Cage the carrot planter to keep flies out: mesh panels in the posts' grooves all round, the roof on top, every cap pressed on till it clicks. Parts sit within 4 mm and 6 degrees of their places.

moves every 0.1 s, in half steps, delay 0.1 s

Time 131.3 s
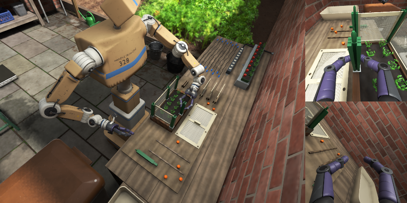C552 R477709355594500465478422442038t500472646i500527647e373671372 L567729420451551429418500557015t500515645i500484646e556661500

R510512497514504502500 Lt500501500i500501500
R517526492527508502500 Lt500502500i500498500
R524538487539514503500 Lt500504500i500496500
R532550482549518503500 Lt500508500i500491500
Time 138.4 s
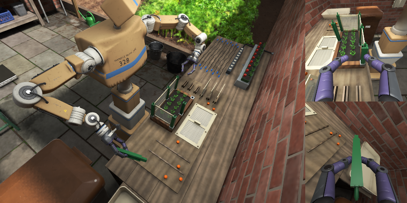C552 R474690320571550450490438423014t500485644i500515645e381614356 L577708493451551429418500557038t500528646i500473646e563642563

R482460486489494508500
R491482493
R496492499498498500500
hold
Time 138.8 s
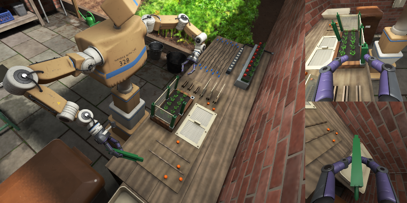C552 R471683317571550450496432426014t500485644i500515645e381608358 L577708494451551429418500557038t500528646i500473646e563642563

hold
hold
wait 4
B499500503
B498502510
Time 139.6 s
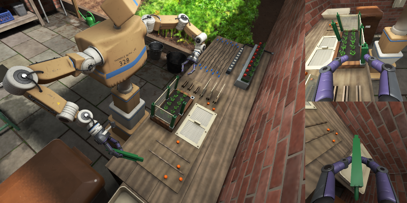C552 R472683317571550451497432427014t500485644i500515645e382608358 L577708494451551429418500557038t500528646i500473646e562642563

B495504521
R499496506 B492505534
B489506545
B487508555
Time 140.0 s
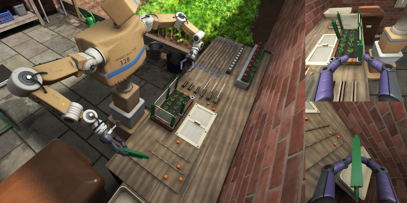C552 R480683320574550455501432426014t500485644i500515645e387608356 L575708502455551427415500552038t500528646i500473646e556642571

B485510563
B483510569
B481511576
B480511580
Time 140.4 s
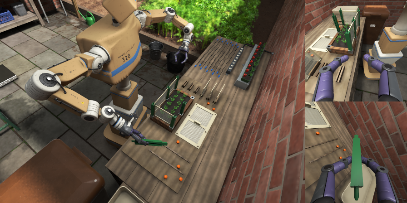C552 R508683337582550471516432428014t500485644i500515645e413608353 L564708535471551419406500533038t500528646i500473646e527642601

B480512581
B480512580
B481511578
B481511576
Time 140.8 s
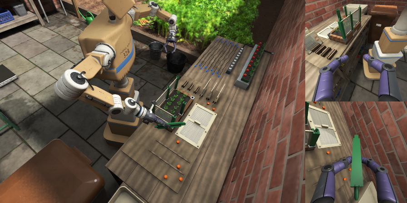C552 R535683363586550491532432434014t500485644i500515645e439608356 L542708568491551415401500510038t500528646i500473646e491642624

B483510569
B485509563
B487508554
B489507544
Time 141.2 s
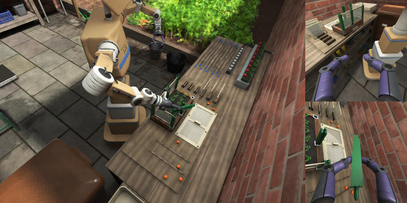C552 R552683389586550508545432442014t500485644i500515645e459608362 L519708592509551415400500490038t500528646i500473646e460642636

B492505534
B495503522
B498501511
B500499507
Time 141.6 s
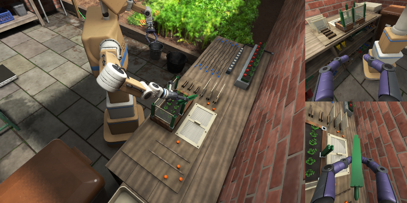C552 R558683401585550516550432446014t500485644i500515645e466608366 L507708600516551416402500481038t500528646i500473646e448642638

Ri500450460 B502497513
B504494525
B506492536
B508490547
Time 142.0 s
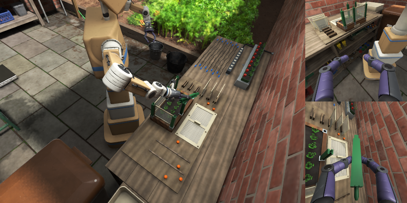C552 R565683407584550520553432449014t500485644i500515645e477608366 L503708603520551417403500476038t500528646i500473646e440642637

B510488556
B511486563
B512485570
B513484576
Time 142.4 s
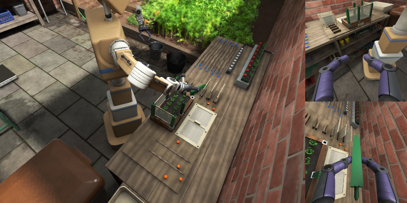C552 R584683427579550534561432458014t500485644i500515645e506608373 L490708609534551421408500460038t500528646i500473646e420642632

B513483579
B513483579
B514483580
B513483576
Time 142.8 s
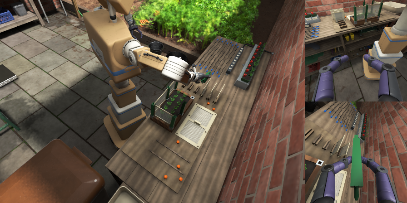C552 R604683458569550552569432474014t500485644i500515645e541608388 L470708614552551432420500440038t500528646i500473646e397642620

B512484574
B511486568
R497496497 B510487559
B509488552
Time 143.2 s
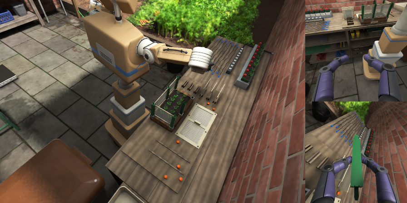C552 R616683490557550565573432488014t500485644i500515645e567608407 L452708614565551444435500424038t500528646i500473646e380642606

B507491541
B505494530
B503496519
hold
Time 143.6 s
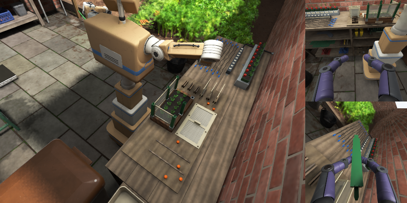C552 R619683508549550571573432497014t500485644i500515645e578608418 L442708613571551451443500418038t500528646i500473646e372642598

hold
hold
hold
hold
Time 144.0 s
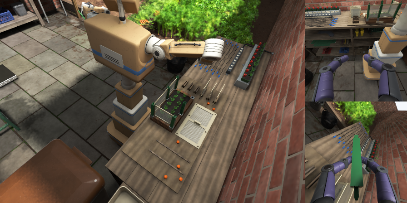C552 R619683509549550572573432497014t500485644i500515645e579608418 L441708613571551452444500417038t500528646i500473646e372642598

E498500
E485500
E461500
E430500
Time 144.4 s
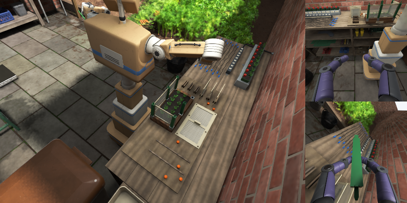C552 R619683509549550572573432497014t500485644i500515645e579608418 L442708613571551452444500417038t500528646i500473646e372642598

E399499
E373498
E352498
E337498
